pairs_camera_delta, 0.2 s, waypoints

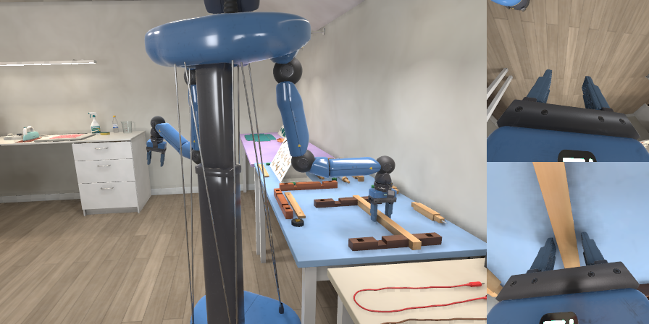R 568 230 1284, 3 97 23, -100 5 -7, 50. L -477 5 1687, -15 93 34, -99 -15 -3, 60. Base. Camera 1371, -3 -97 -23

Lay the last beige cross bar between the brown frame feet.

R: position x=-1 y=-8 z=-2 rotation rx=+0.0 ry=+0.0 rz=-0.1 | L: position x=-1 y=+1 z=+0 | base forward=+0 left=+0 turn_left=+0.0
